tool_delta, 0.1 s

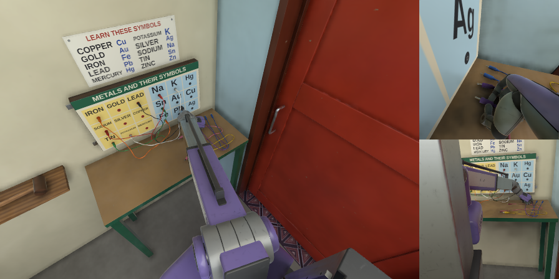R -85 860 903, -24 90 37, 91 7 41, 0, tips 18 37 103, 19 58 103, 7 31 74, -8 30 69, -16 30 59. Base. Camera 855, 0 74 67, 100 0 0

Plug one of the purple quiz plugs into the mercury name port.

R497499505500500500500t500508495i501492497m500500498r500499497l500501500 B500500500
